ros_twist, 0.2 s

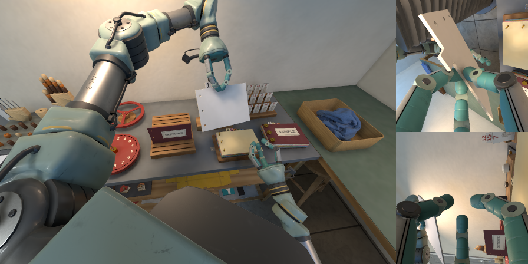R 518 -8 148, 76 62 20, -30 60 -74, 26, tips 0 -21 146, 18 11 146, -18 10 146. L 518 181 344, -49 -48 -73, 42 60 -68, 0, tips 0 10 145, 4 -4 145, -5 -4 145. Base. Head 28 48. Camera 95 37 623, 59 31 -75, 46 -89 0

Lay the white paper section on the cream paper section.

right_twist: {linear: {x: -0.012, y: 0.025, z: 0.026}, angular: {x: -0.01, y: -0.76, z: -0.01}}
right_gripper: {position: 0.026}
right_thumb: {thumb_x: 0.000, thumb_y: 0.000, thumb_z: 0.000}
right_index: {index_x: 0.000, index_y: 0.000, index_z: 0.000}
right_middle: {middle_x: 0.000, middle_y: 0.000, middle_z: 0.000}
left_twist: {linear: {x: -0.028, y: -0.027, z: -0.043}, angular: {x: 0.00, y: 0.00, z: 0.00}}
left_gripper: {position: 0.034}
left_thumb: {thumb_x: 0.000, thumb_y: 0.000, thumb_z: 0.000}
left_index: {index_x: 0.000, index_y: 0.000, index_z: 0.000}
left_middle: {middle_x: 0.000, middle_y: 0.000, middle_z: 0.000}
cmd_vel: {linear: {x: 0.000, y: 0.000}, angular: {z: 0.00}}
head: {pan: 0.00, tilt: 0.00}
